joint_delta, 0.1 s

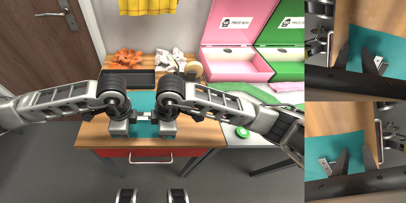R joints 49 22 -71 115 -125 106 172, 323 -41 813, 1 0 -100, -100 0 -1, 28. L joints 55 34 -76 121 -119 98 171, 324 91 814, 0 0 -100, 100 0 0, 27. Torso joints 383. Base. Head 0 52. Camera 115 0 1249, 62 0 -79, 0 -100 0

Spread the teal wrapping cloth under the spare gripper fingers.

R499500499499498498499501 L499500499499498498499500
